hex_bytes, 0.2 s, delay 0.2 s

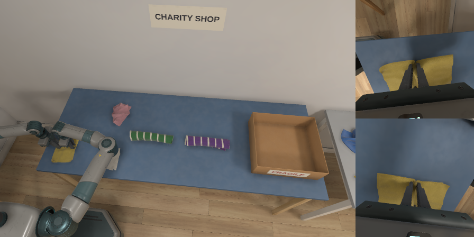R -767 1410 661, -12 99 1, -5 0 -100, 14. L -867 1410 665, 11 99 0, 4 0 100, 14. Base. Camera 2245, -1 85 53, 100 2 0

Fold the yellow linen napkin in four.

800800800800800800F207FD80180C7FA809803FFF800800800
